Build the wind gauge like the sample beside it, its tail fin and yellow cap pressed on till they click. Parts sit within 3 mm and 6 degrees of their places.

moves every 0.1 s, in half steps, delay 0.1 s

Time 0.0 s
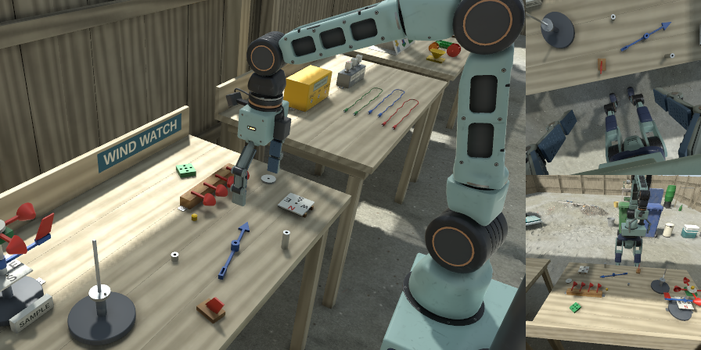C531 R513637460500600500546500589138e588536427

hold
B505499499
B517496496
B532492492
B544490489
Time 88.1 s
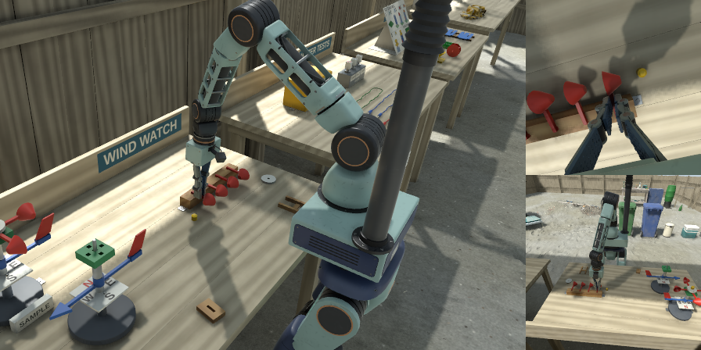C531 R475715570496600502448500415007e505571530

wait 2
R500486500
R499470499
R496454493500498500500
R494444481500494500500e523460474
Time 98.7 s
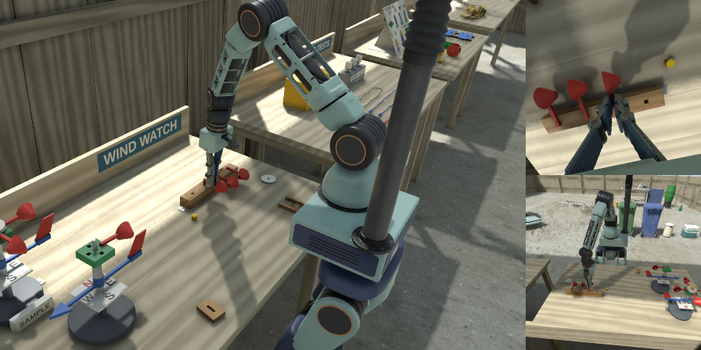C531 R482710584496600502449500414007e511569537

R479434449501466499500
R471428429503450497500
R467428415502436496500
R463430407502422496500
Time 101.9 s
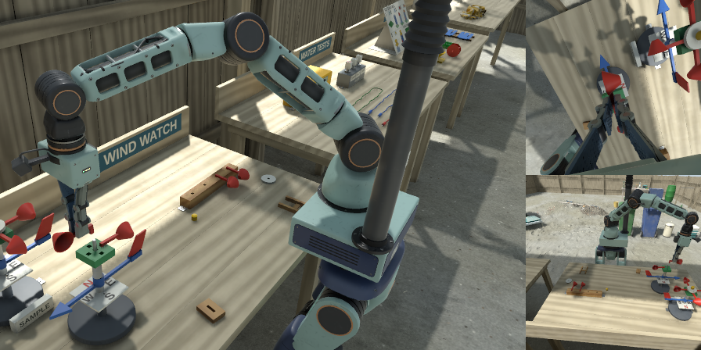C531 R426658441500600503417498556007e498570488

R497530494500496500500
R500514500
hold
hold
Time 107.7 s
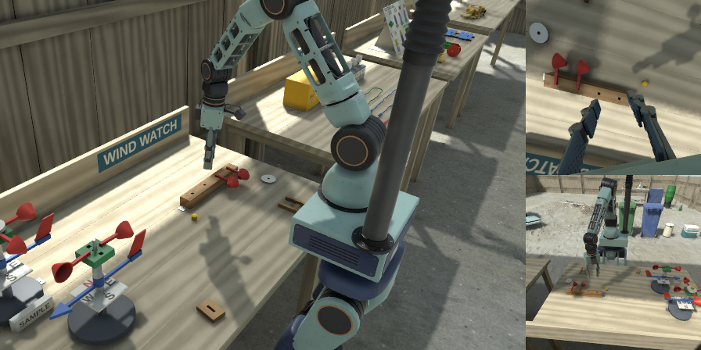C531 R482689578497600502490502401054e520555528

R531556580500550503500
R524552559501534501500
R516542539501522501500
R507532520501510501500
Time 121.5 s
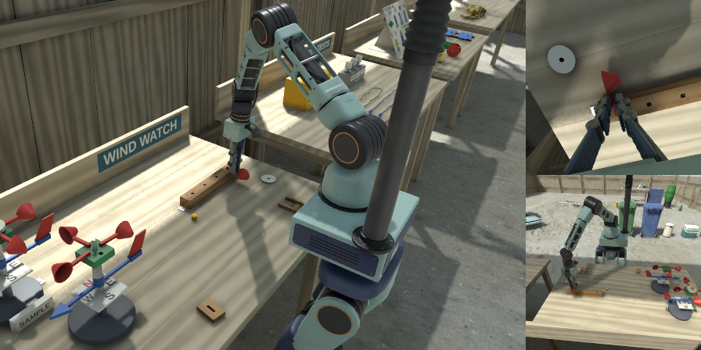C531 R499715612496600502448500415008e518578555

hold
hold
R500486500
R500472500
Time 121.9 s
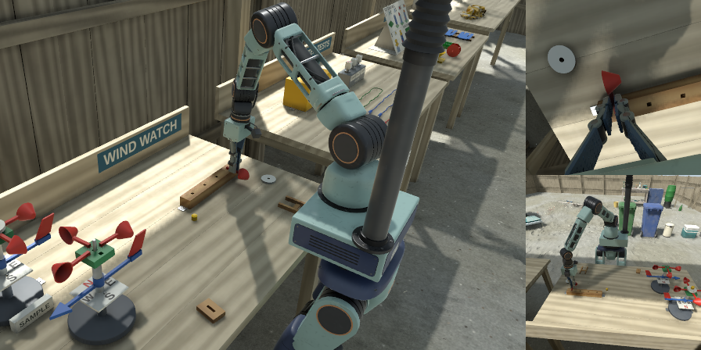C531 R499715612496600502448500415007e518578555

R497454494500496500500
R495442486500490500500
R488434465501476499500
R480432445500458497500
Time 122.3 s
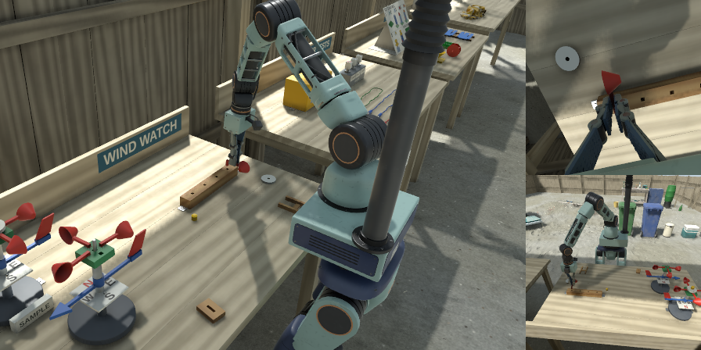C531 R499706611496600502451500413007e520572551

R473432425500438497500
R468434410502422496500
R468442408503414497500
R467448409501410499500
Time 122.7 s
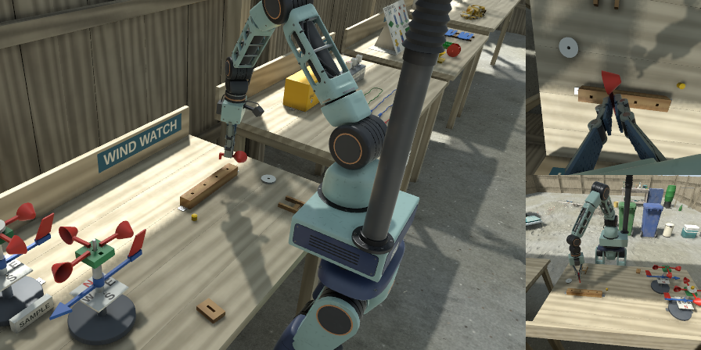C531 R493691595496600503494502400007e524558538

R469456415500408497500e538462461
R469460415502406496500e534468467
R471464416503406497500
R469466418501406499500
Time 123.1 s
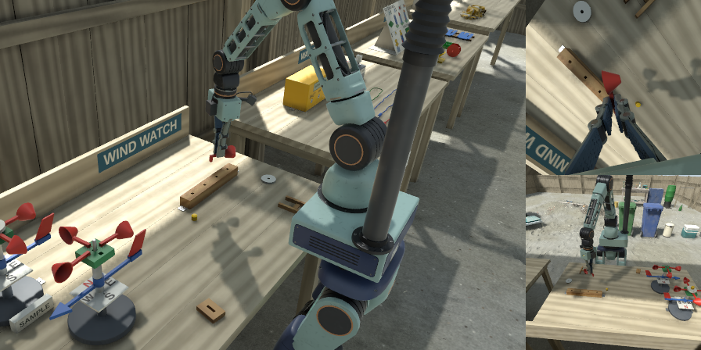C531 R487680575496600502560504420007e532548528

R472470421501406499500
R474472426503408497500
R473472425503406497500
R473472425501408499500
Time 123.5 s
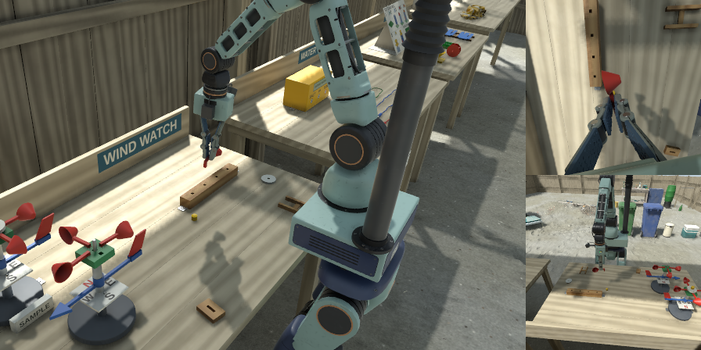C531 R481673558496600502598504481007e537543521

R473476425501406499500
R473478428501408499500
R474478429503408497500
R473476428503406497500
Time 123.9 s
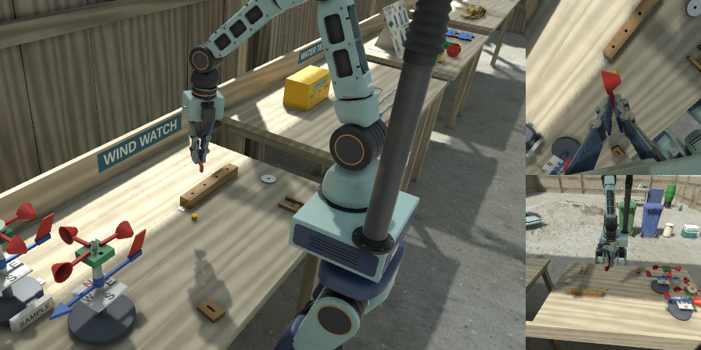C531 R475668541496600501587503550007e540541516

R476480428501408499500
R474480426501406499500
R474480426501406499500
R473482425501406499500
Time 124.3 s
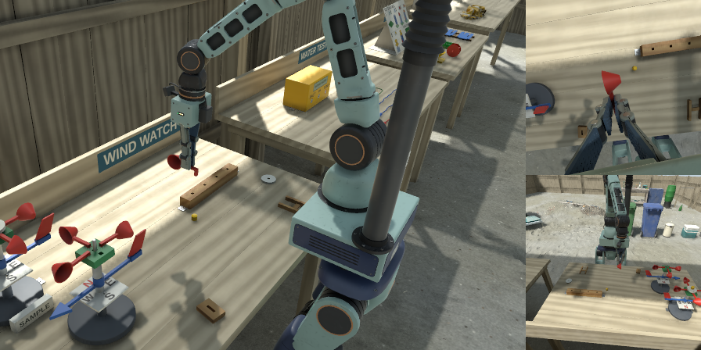C531 R469663525497600501532500595007e541540513

R473484425501408499500
R472484423503406500500
R473484425503408500500e484506506
R472484423503406500500
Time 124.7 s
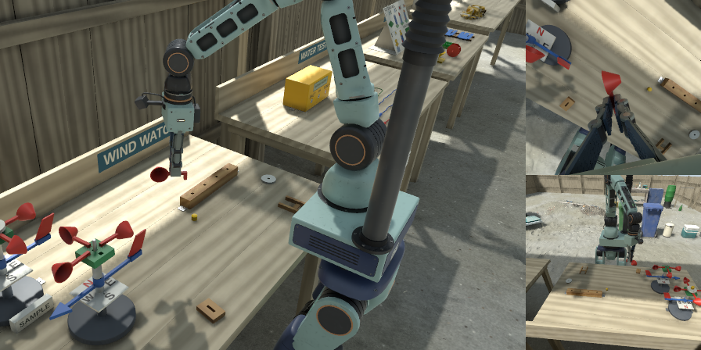C531 R463659508497600501461498592007e539540512

R470486422501404499500
R471488419501408499500
R471488416501408501500
R471490413501406501500
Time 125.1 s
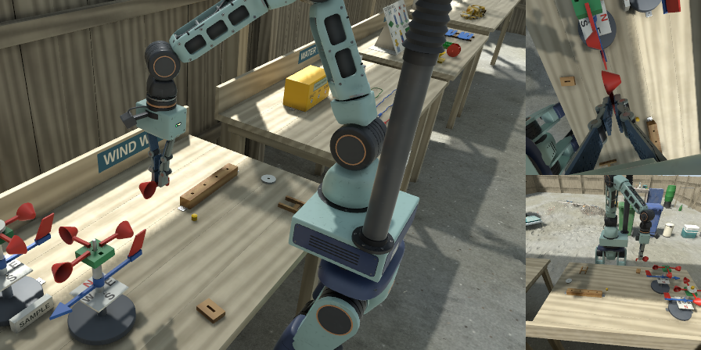C531 R457656491497600500410498543007e533543513

R468492410503408500500
R466496407503408500500
R465500400501408501500
R463506399501412501500
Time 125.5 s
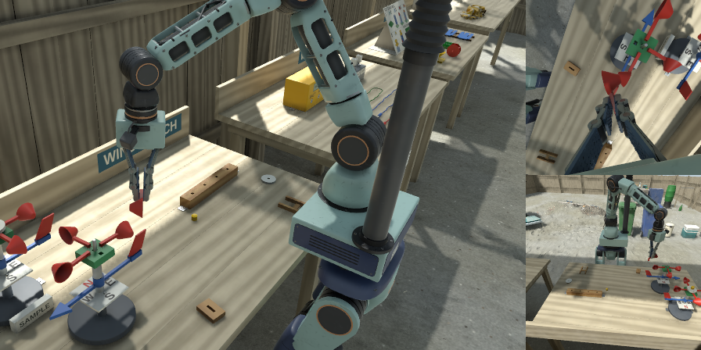C531 R450654470497600500404497473007e522549513

R467514406501422501500
R471522416501436501500
R477532435500454503500
R484538455499470501500
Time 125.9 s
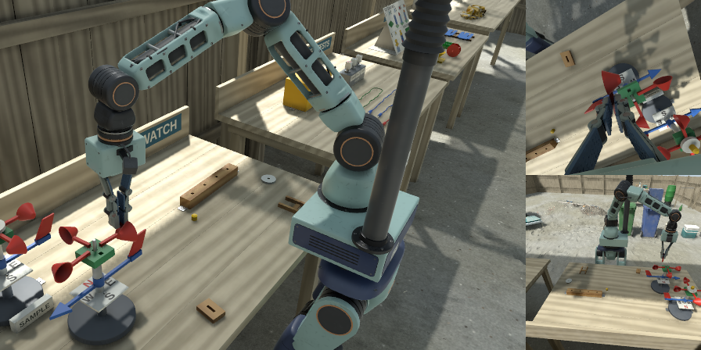C531 R443657448497600500439498421007e505562505

R490534477499482501500
R495528491
R500516497
hold
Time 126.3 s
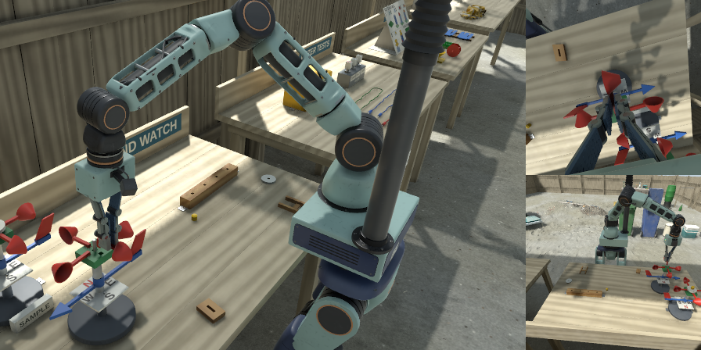C531 R441664443497600499449498414007e501566504

hold
hold
R500506500
R501512499
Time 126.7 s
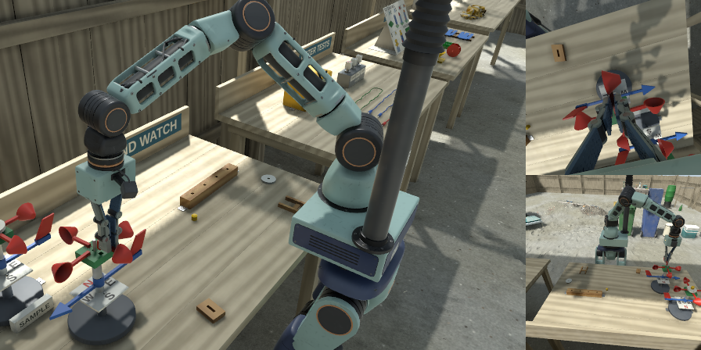C531 R441665443497600499448497414007e501566504

R503516497
R501514499
R500508500
hold
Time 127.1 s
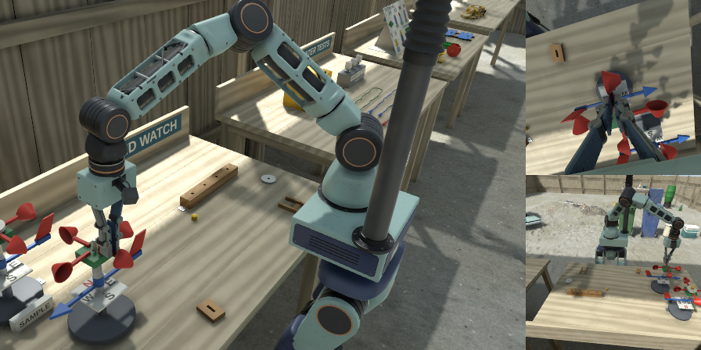C531 R441668443497600499449497414007e500567503

hold
R500506500
R500512500
R500514500
R500512500
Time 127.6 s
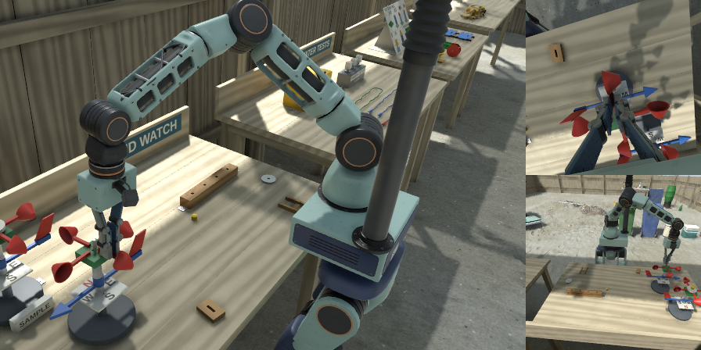C531 R441669443497600499448497414007e500567503

hold
hold
hold
R500500500500500500521
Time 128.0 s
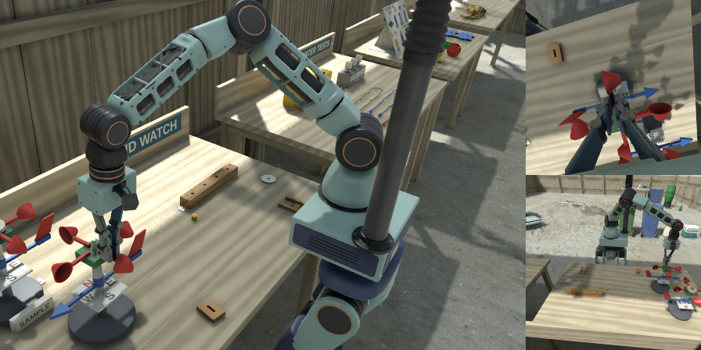C531 R441671443497600499448497414007e499568503

hold
hold
hold
hold
